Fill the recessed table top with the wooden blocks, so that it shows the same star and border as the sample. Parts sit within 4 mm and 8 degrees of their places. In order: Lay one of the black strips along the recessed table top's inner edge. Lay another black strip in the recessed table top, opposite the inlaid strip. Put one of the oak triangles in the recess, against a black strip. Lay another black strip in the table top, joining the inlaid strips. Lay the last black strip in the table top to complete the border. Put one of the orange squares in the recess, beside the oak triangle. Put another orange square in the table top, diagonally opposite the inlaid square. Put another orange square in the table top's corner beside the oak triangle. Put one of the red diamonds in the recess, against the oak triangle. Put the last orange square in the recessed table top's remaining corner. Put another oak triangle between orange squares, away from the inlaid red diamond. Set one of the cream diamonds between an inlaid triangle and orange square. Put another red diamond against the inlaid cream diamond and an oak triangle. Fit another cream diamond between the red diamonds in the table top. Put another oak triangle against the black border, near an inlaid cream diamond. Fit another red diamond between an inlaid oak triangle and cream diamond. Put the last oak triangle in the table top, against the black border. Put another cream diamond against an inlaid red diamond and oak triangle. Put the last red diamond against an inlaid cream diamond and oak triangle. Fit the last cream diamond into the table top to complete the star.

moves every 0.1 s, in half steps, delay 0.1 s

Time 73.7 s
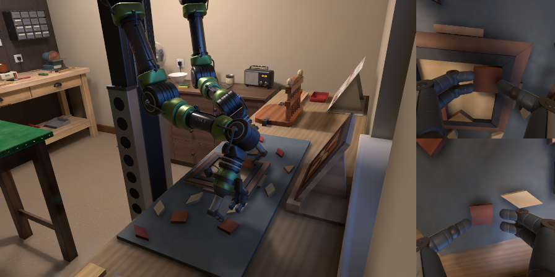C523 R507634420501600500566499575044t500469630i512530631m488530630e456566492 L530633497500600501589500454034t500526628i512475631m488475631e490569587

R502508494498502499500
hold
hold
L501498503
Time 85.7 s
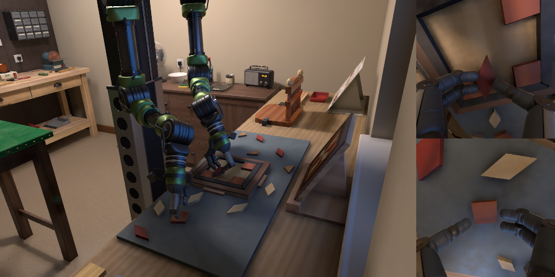C523 R472636430500600499509500600045t500469630i512530631m488530631e427573520 L504633484500600500564500423021t500519629i512481631m488482630e485568583

R496510505 L498502499
R498506504 L499504502
R498508504 L500508504
R498514504 L498512504
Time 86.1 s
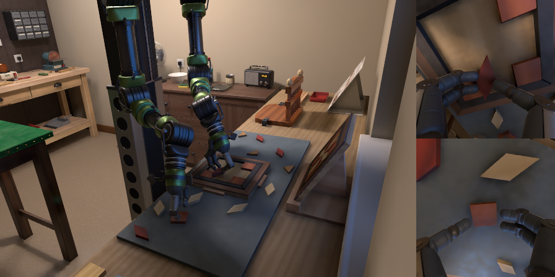C523 R472638430500600500509500600045t500469630i512530631m488530631e426572520 L504634484501600500560500420021t500519629i512481631m488482630e485568583

R498516504 L497512501
R499514502 L496508498
R499510502 L496506498
Rt500505500i500495500m500495500 Lt500495498i500504499m500503499
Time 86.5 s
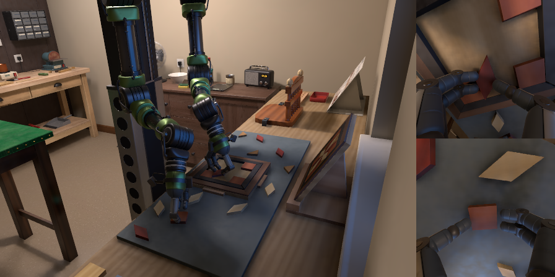C523 R471640430500600500509500600045t500469630i512530631m488530631e427573520 L503636484501600500560500420021t500519629i512481631m488482630e485568583

Lt500498500i500501500m500501500
Rt500500499i500494500m500495500 Lt500501500i500499500m500499500
Ri500499500 Lt500503500i500498500m500498500
Rt500504499i500498499m500498499 Li500497500m500497500
